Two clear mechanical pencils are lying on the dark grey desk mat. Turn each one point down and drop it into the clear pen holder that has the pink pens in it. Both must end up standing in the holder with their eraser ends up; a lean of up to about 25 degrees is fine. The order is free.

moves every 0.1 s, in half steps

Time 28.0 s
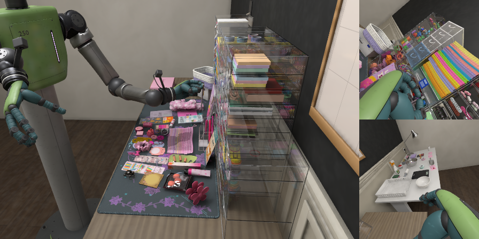C529 R413574393576565490478511403096t515488623i521606624m504606625r487607622l472604602e317574379 L522596505596495473473500404000t517464606i519447608m507456566r490459559l478459554e416614555

L503500500499500496500
L504502502496502490500
L506506503494502484500
L505510506494500481500
L507512505494500481500
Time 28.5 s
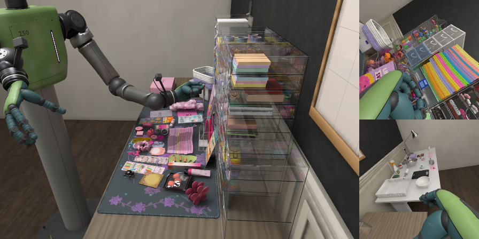C529 R413574393576565490478511403096t515488623i521606624m504606625r487607622l472604602e317574379 L523597506595484473472499404000t518464606i519447608m507456567r490459560l479460554e416614556

L507514505494500484500
L506514503493500487500
L503512500495502488500
L500506500
hold
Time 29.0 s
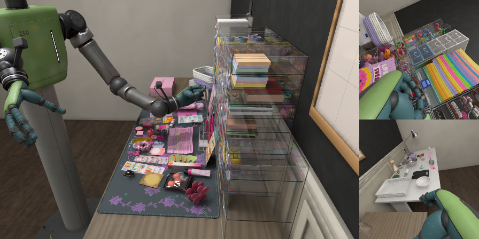C529 R413574393576565490478511403096t515488623i521606624m504606625r487607622l472604602e317574379 L524600507592472473472498404000t518464606i519447608m507456567r490459560l479460554e418613555

hold
hold
L503514500
L504528502
L501540501
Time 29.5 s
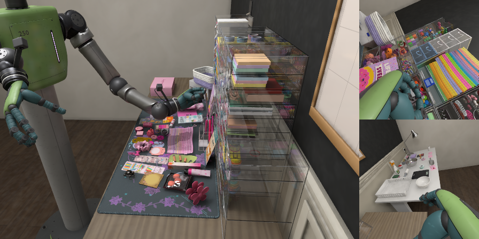C529 R413574393576565490478511403096t515488623i521606624m504606625r487607622l472604602e317574379 L525603507592472473472498404000t518464606i519447608m507456567r490459560l479460554e418613555

L500546500
L499554499499500499500
L499558501
L499554501
L500548500e508494485
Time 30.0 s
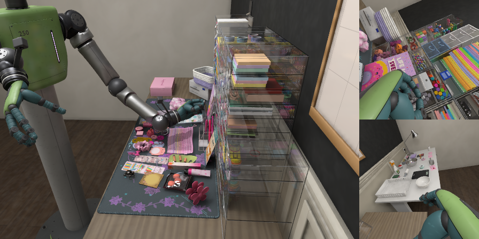C529 R413574393576565490478511403096t515488623i521606624m504606625r487607622l472604602e317574379 L524618507592471474472497404000t518464606i519447608m507456567r490459560l479460554e417613551

L500542500
L500536500
L500524500
L500516500
L500508500
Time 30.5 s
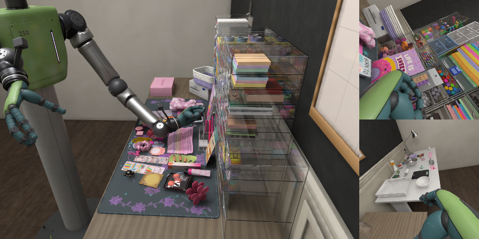C529 R413574393576565490478511403096t515488623i521606624m504606625r487607622l472604602e317574379 L524625507592471474472497404000t518464606i519447608m507456567r490459560l479460554e418612548

hold
L500500500
hold
Lt500499500i500502499r500500501
Li500501500r500500501
Lt500501500i500499500r500500499
Lt500502500r500500499
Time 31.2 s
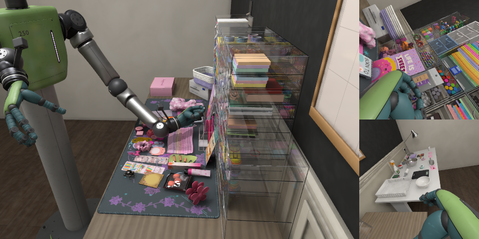C529 R413574393576565490478511403096t515488623i521606624m504606625r487607622l472604602e317574379 L524625507592471474472497404000t518465607i519446608m507456567r490459560l479460554e418612548

Lt500503500i500498500
Lt500503500i499495500m500500501r500500501
Lt500507500i499489499m500500502r500500502l500500502
Lt500505500r500502503l500501503
Lt500502500i499494500m500500502r500502503
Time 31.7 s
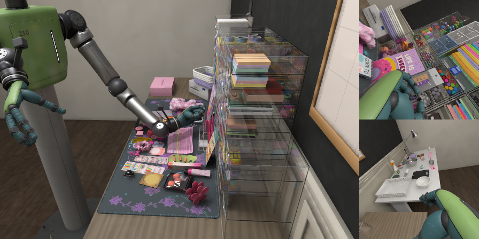C529 R413574393576565490478511403096t515488623i521606624m504606625r487607622l472604602e317574379 L524625507592471474472497404010t517472606i518436607m507456569r490459562l479460556e418612548

Lm499501505r500501503l500501502
L500498500l500500502
L497488500
L493478501r500499501
L483466502r500499501l501500501
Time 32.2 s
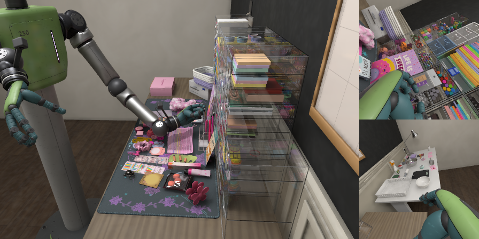C529 R413574393576565490478511403096t515488623i521606624m504606625r487607622l472604602e317574379 L524623507592471474472497404010t517471606i517434608m506457574r490460565l478461559e417613549

L469460502
L450458502r500500501
L438458503i500501500e463522542
L429464503501500510500e455522542
L426472500502500523500e445524532
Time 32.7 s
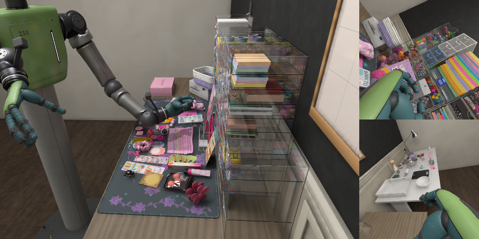C529 R413574393576565490478511403096t515488623i521606624m504606625r487607622l472604602e317574379 L510612508593475473472497404010t517471606i517435608m506457574r490460566l479461560e408618560

L429476497503498533500e443522521
L436478496503498535500e461514517
L442482496502500534500e481506518
L449484498500500530500e485504511
L459488497502500523500e486504499
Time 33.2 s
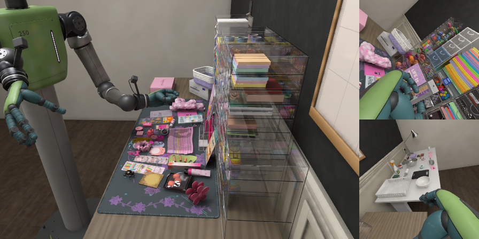C529 R413574393576565490478511403096t515488623i521606624m504606625r487607622l472604602e317574379 L493608507596505473474490404010t517471606i517435608m506457574r490460566l479461560e398622564

L469490496501500518500e494502500
L483494499501500510500e504498502
hold
hold
hold
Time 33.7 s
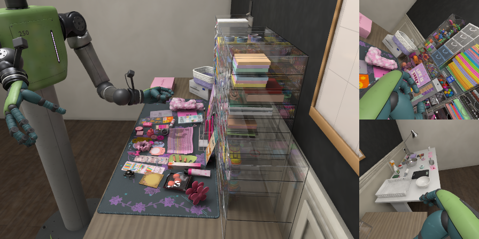C529 R413574393576565490478511403096t515488623i521606624m504606625r487607622l472604602e317574379 L488607507595513473475489404010t517471606i517435608m506457574r490460566l479461560e397622565

hold
hold
hold
hold
hold
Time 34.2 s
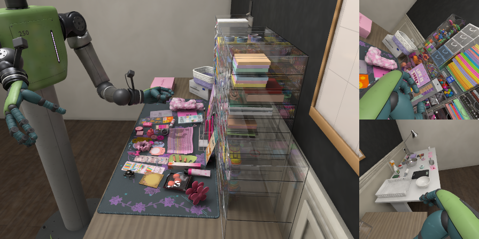C529 R413574393576565490478511403096t515488623i521606624m504606625r487607622l472604602e317574379 L489607507596513473475489404010t517471606i517435608m506457574r490460566l479461560e397622565

done
